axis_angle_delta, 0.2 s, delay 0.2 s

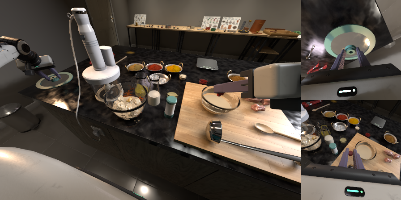R 445 -93 223, 68 31 -67, 42 -91 1, 18. L 467 807 62, 34 42 -84, -78 63 0, 45. Base. Head 20 44. Camera 147 28 405, 68 25 -69, 34 -94 0

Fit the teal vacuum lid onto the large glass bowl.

right position: 0.0 0.0 0.0; gripper: 0.0
left position: -5.1 -5.5 3.6; rotation: -0.03 -0.03 -1.00 10.6; gripper: 3.5
base: 0.0 0.0 0.0
